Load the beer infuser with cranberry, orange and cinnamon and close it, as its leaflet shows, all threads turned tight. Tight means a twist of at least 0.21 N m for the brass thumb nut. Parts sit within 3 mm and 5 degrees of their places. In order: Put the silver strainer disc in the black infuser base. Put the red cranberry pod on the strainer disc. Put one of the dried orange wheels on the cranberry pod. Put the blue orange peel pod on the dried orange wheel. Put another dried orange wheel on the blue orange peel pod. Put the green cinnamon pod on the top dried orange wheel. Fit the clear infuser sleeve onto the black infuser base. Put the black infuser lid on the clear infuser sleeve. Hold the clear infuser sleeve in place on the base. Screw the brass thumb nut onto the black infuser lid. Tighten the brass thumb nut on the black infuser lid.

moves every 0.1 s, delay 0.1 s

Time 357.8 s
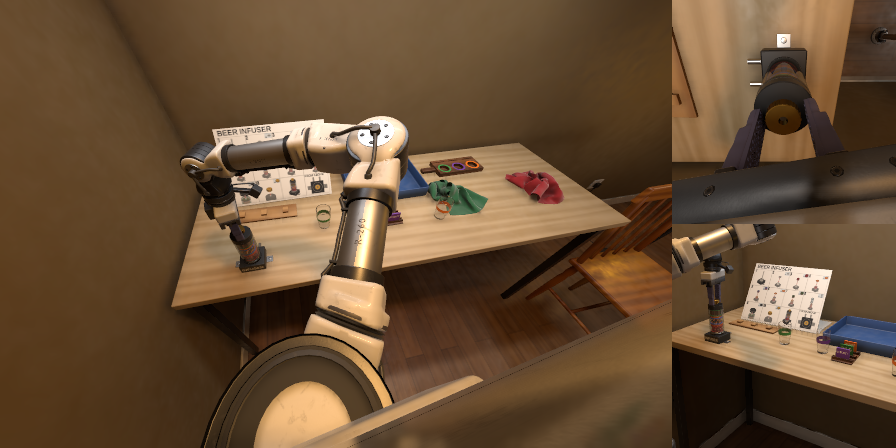C550 R434629354500600500559500419041e520554334

R500500500500448500500
R500500500501448500500
R500500500501448500500
R500500500500448500500
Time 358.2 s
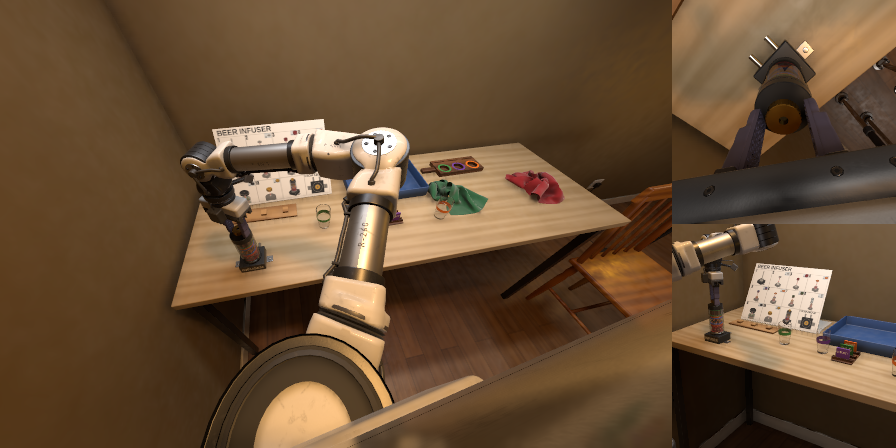C550 R434629354500600500599500484041e521558335

R500500500500448500500
R500501501501448500500
R500501500501448500500
R500500500500448500500
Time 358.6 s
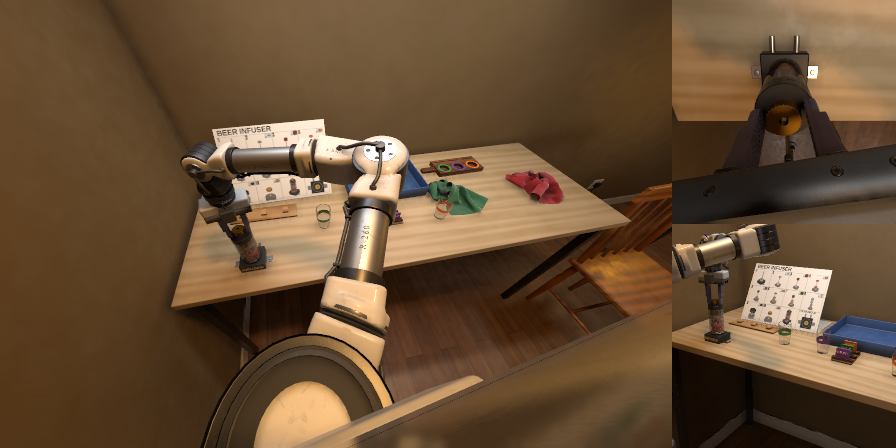C550 R434629354500600500586500551041e521561335

R500499500500448500500
R500500500501449500500
R500501500501449500500
R500500500500448499500
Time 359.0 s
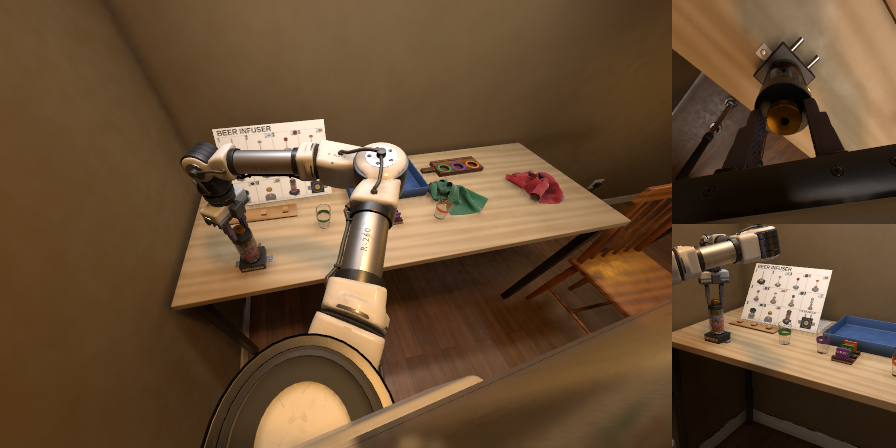C550 R434629354500600500516500599041e522565336

R500500500500448499500
R500500500500448500500
R500500500500448500500
R500500500500448500500
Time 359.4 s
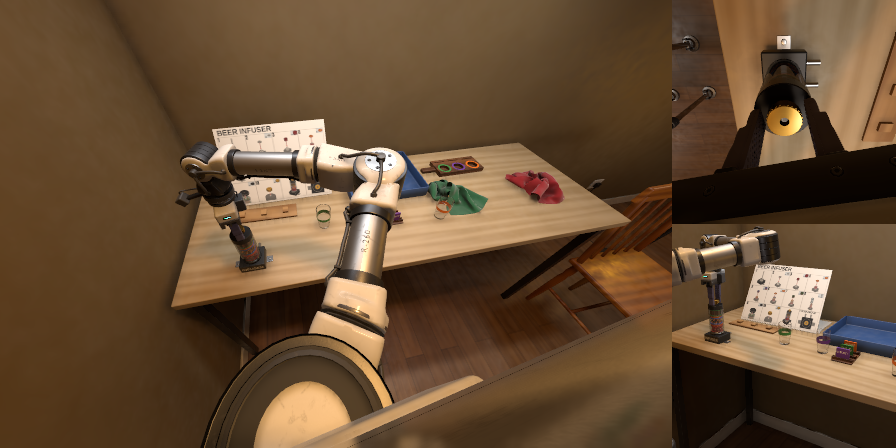C550 R434629354500600500441500581041e522568336

R500500500500448500500
R500500500500448500500
R500500500500448500500
R500500500500450500500
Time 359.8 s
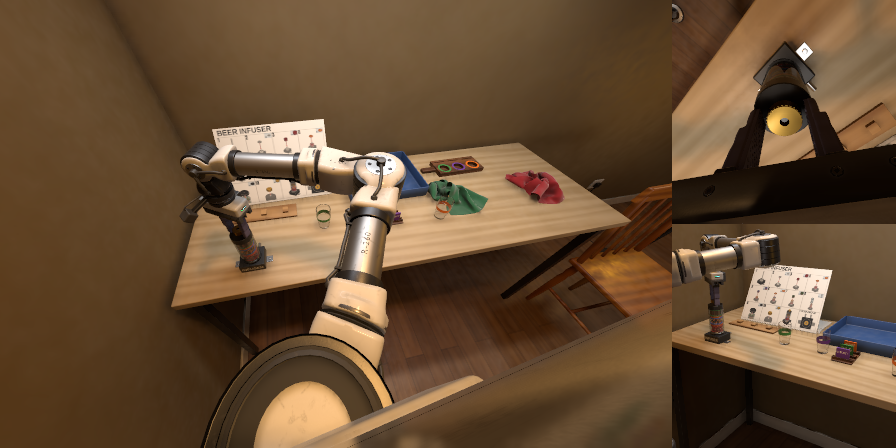C550 R434629354500600500401500516041e522570337

R500500500500466500500
R500500500500486500500
hold
R500500500500500500483
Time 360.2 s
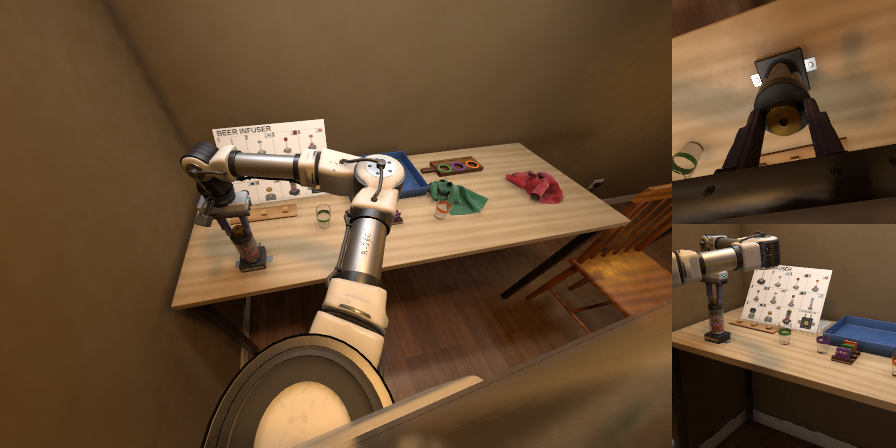C550 R434629354500600500401500485041e522571337

hold
hold
hold
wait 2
R500500500500502500500e502504500
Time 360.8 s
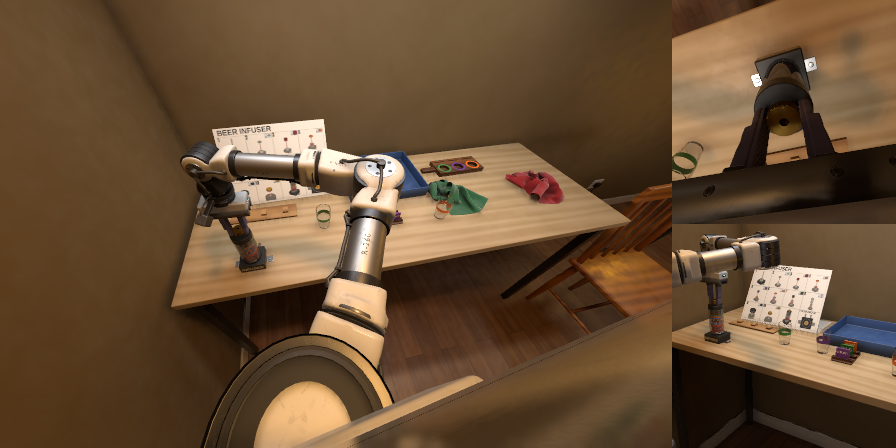C550 R434629354500600500401500485031e522571337

R500500500500517500500
R500500500500537500490
R500500500500548500500
R500500500500550500500
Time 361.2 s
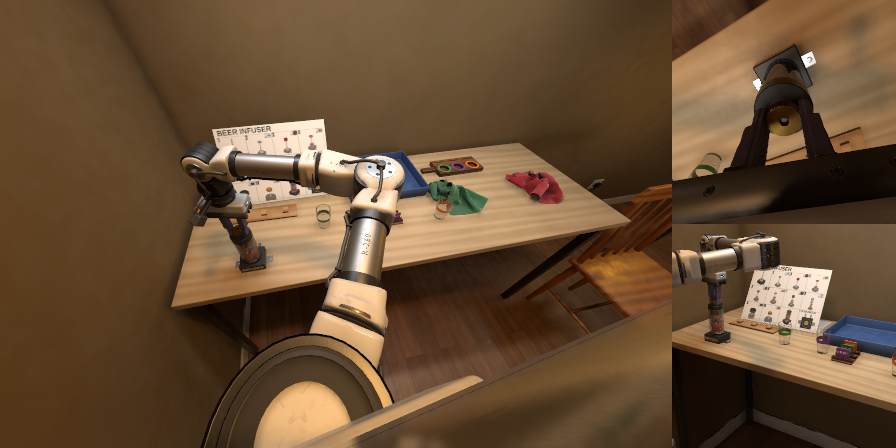C550 R434629354500600500402500521030e522570337

R500500500500550500500
R501500500500550500500
R501500500500550500500
R501500500500550500500
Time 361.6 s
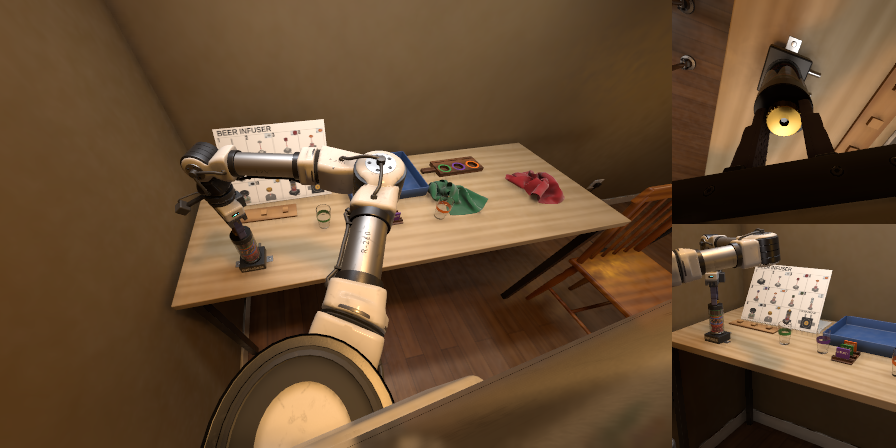C550 R434629354500600500444500583030e522568336

R501500500499550500500
R501500500499551500500e499498500
R501500500499551500500
R501500499499550500500
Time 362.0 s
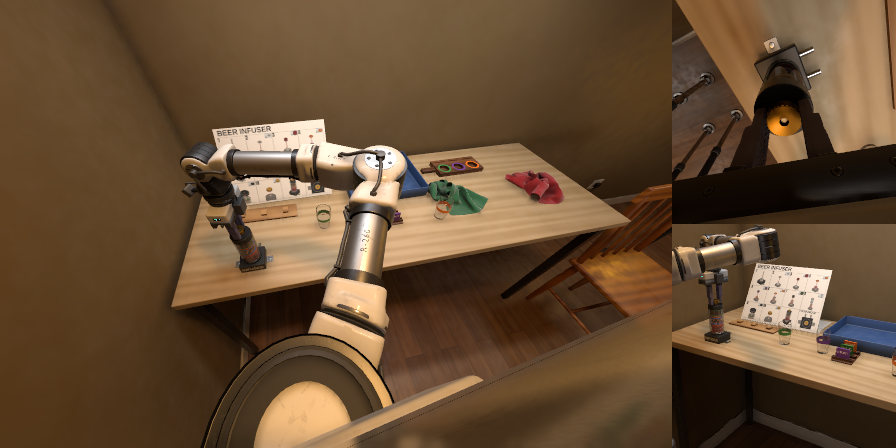C550 R434629354500600500516500599030e522566336

R501500499499550500500
R501500499499550501500
R501500499499550501500
R501500499499551500500
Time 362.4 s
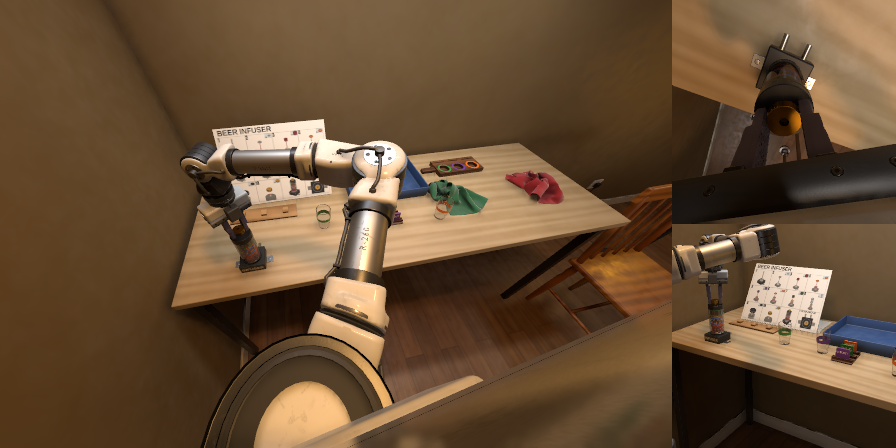C550 R434629354500600500573500568030e521563336

R500500499499551500500
R500500499499549501500
R500500499499536501500
R500500499500521501500
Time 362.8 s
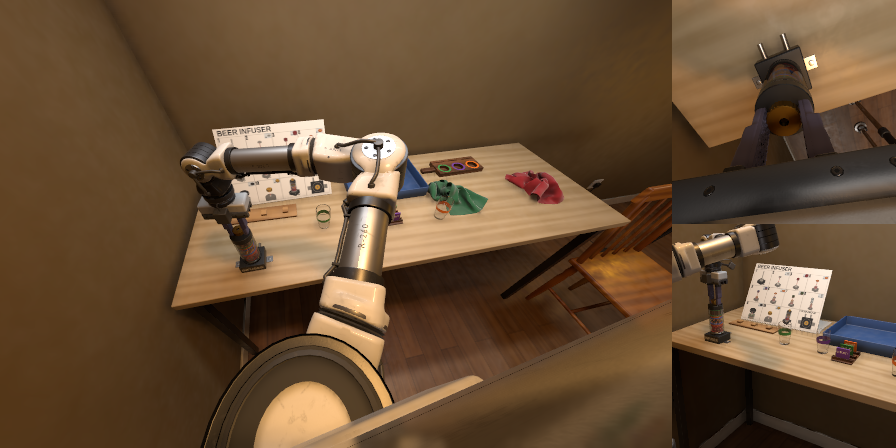C550 R434629354500600500600500499030e521559335

R500500499500512501500
R500500499500510501500
R500500499500509501500
R500500499500509501500
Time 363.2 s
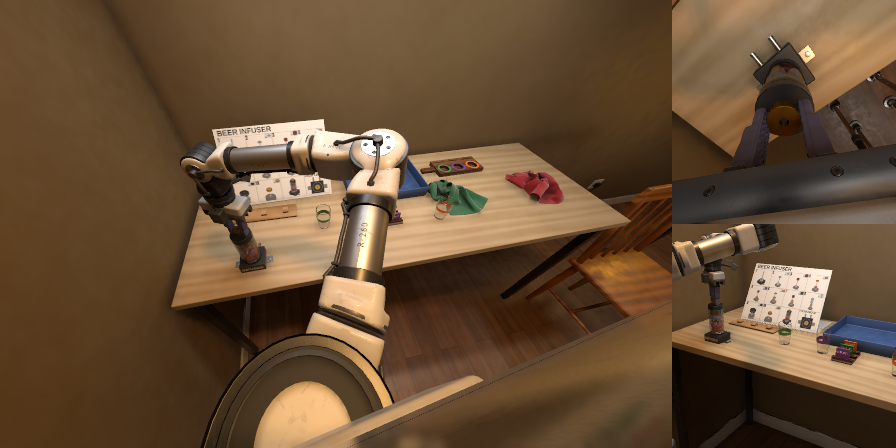C550 R434629354501600500596500473030e520558335

R500500499500510501500
R500500499500510501500
R500500499500510501500
R500500499500510501500
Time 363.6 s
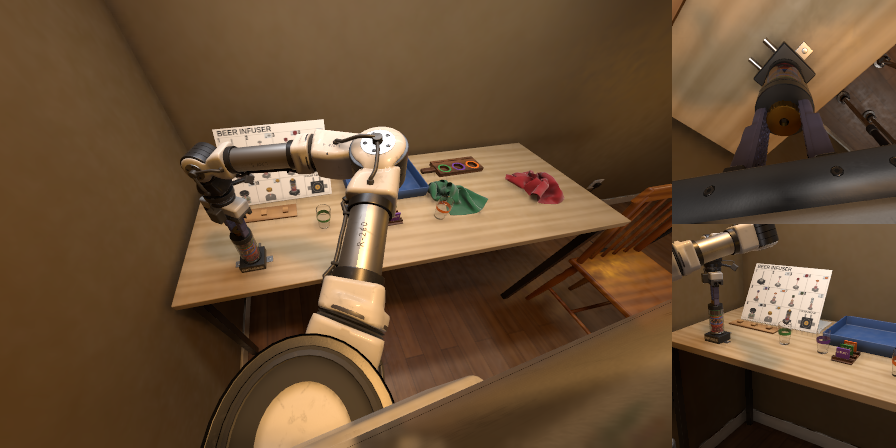C550 R434629354501600500591500459030e520557334

R500500499500508501500
R500500499500505501500e501505501
R500500499500503501500
R500500500500499500500e500496499
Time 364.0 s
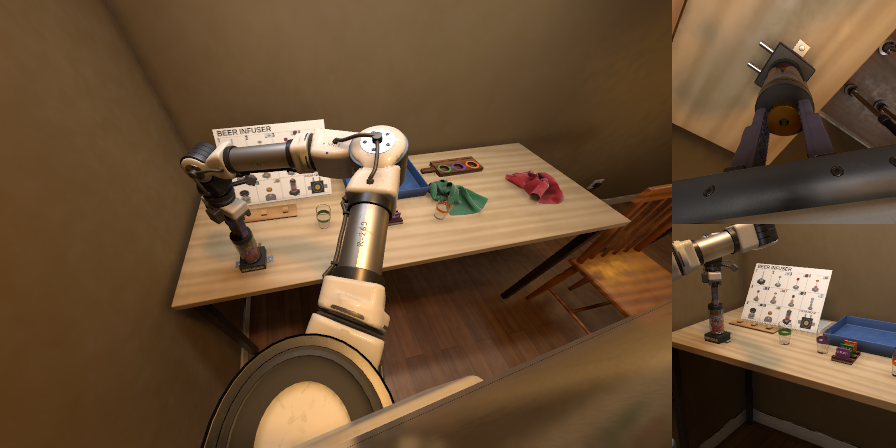C550 R434630354500600500587500450030e521558335

Re499495499
hold
hold
hold
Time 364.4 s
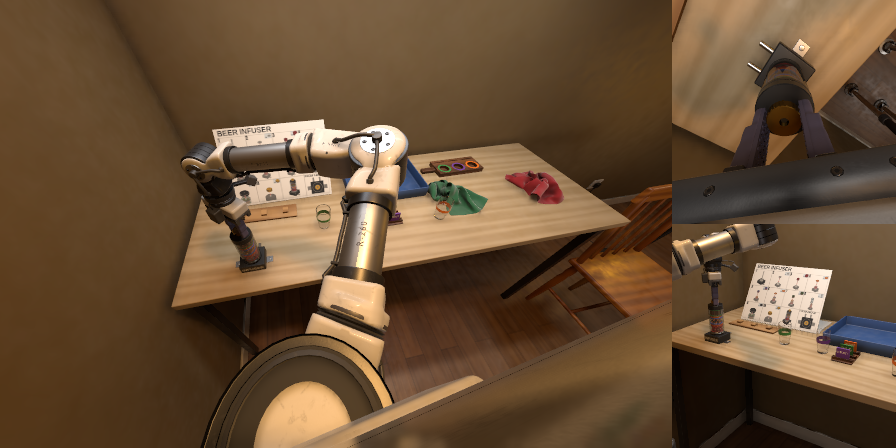C550 R434630354500600500587500451030e520556334

R500500500500504500500
R500500500500508500500
hold
R500500500500503500500
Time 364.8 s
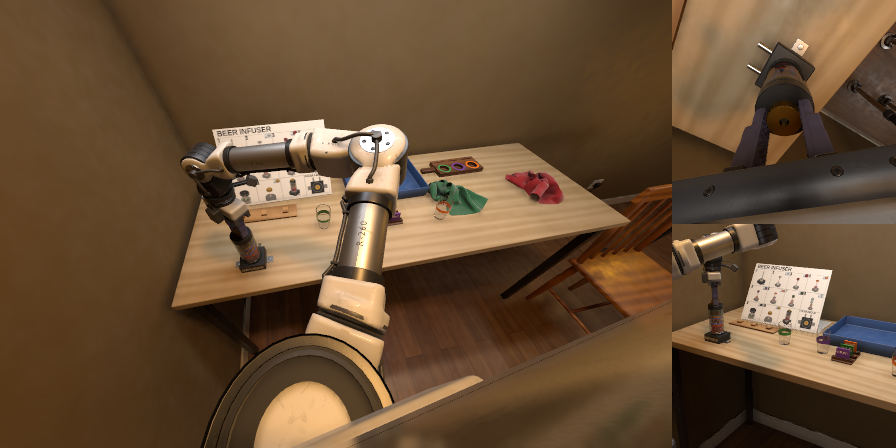C550 R434630354501600500584500445030e520556334

hold
hold
R500500500500501500530
hold
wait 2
